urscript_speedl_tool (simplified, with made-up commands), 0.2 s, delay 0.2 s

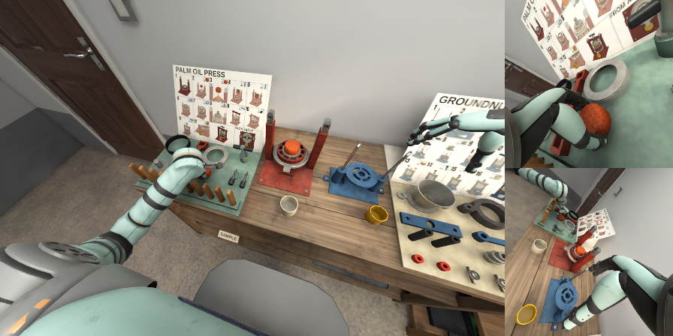R 362 275 217, 0 100 -1, -67 0 74, 81, tips 13 -10 103, 18 89 104, 3 90 105. L -218 536 370, 0 100 0, 38 0 -93, 51, tips 13 -9 104, 18 -72 105, 4 -73 105. Base. Head 18 46. Camera 568, -4 81 58, 100 5 0

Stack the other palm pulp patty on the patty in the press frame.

right: speedl(in_tool([0.000, 0.000, 0.000, 0.00, 0.00, 0.00]), a=5)
right: rq_move(0)
right: set_thumb([0.000, 0.000, 0.000])
right: set_index([0.000, 0.000, 0.000])
right: set_middle([0.000, 0.000, 0.000])
left: speedl(in_tool([0.111, 0.052, -0.104, 0.00, 0.01, 0.33]), a=5)
left: rq_move(141)
left: set_thumb([-0.005, 0.026, 0.003])
left: set_index([0.001, -0.018, 0.000])
left: set_middle([0.000, -0.006, 0.003])
set_base([0.000, 0.000, 0.00])
set_head([0.00, 0.00])
